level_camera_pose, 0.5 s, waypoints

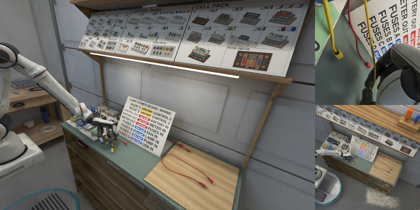R -264 627 747, 37 77 -53, 82 0 57, 0, tips 24 55 154, 26 78 156, 9 62 96, -14 59 84, -31 57 76. Base. Camera 662, 3 40 91, 100 -6 0
R434657437537577447582500557000t500500500i500500500m500500500r500500500l500500500 B500500500

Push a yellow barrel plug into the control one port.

R434657437537577447582500557009t500490501i498510501m500500509r500498509l500499508
